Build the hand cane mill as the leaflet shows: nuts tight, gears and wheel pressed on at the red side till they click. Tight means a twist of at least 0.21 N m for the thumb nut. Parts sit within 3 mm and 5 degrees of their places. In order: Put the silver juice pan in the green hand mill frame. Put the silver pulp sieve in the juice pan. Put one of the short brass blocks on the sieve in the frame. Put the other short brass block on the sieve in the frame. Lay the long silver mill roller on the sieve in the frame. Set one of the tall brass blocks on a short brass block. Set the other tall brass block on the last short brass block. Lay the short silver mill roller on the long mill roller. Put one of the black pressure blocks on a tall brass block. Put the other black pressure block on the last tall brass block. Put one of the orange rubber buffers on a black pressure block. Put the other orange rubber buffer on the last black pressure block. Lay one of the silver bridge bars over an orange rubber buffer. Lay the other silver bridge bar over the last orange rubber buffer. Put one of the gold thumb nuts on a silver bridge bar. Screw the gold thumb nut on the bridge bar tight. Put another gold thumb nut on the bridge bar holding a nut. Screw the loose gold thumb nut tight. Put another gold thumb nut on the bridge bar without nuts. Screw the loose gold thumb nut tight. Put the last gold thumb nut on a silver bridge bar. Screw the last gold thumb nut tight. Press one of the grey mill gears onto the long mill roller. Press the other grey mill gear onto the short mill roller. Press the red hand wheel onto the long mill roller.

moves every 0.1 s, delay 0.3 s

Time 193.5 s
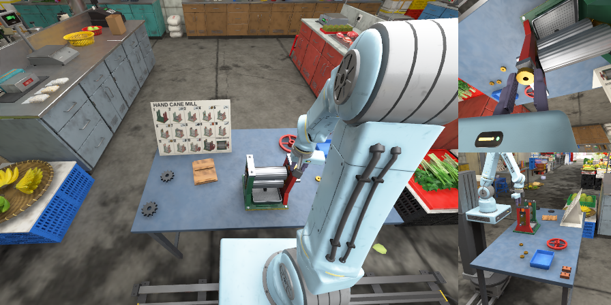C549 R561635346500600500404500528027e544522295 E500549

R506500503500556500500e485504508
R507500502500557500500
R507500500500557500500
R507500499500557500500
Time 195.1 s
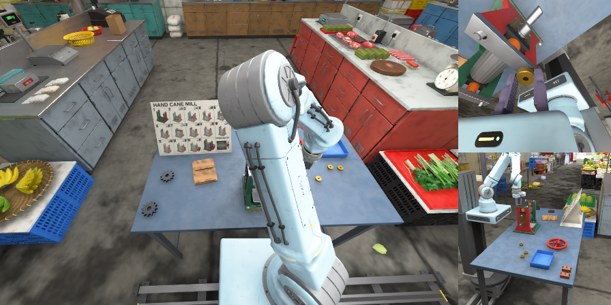C549 R568635343500600501584500446027e509537310 E500549

R498500498500515500500
hold
hold
R500500499499500500515
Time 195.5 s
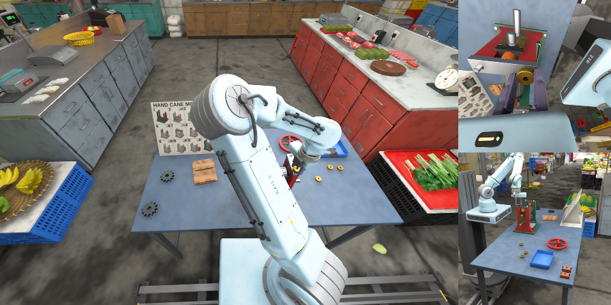C549 R566635342501600501532500405027e497547316 E500549

R500500499499500500513
R500500499500499500500
hold
R502500500500490500500
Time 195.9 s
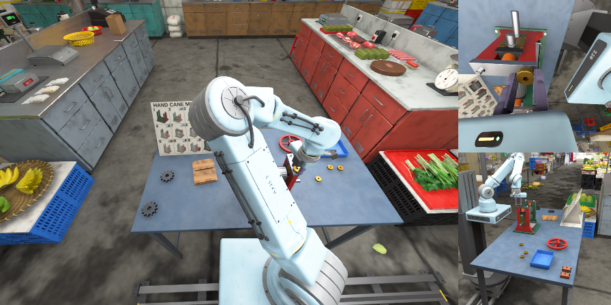C549 R566635342501600500529500404028e497548316 E500549

R505501499500475500500
R508501500500459500500
R508500504500449500500
R506499507500444500500e538473485
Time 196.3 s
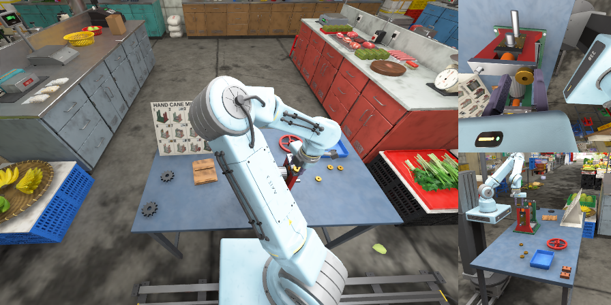C549 R566635342501600500534500406040e498547316 E500549

R504500509500442500500e539475485
R502500509500442500500
R500500510500441500500
R498499510500443500500
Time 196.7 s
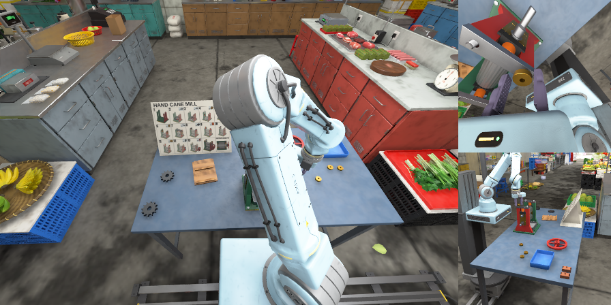C549 R569636343500600500588500452040e511536310 E500549

R496499509500442500500
R495500508500442500500
R493500507500442500500
R492500505499442500500
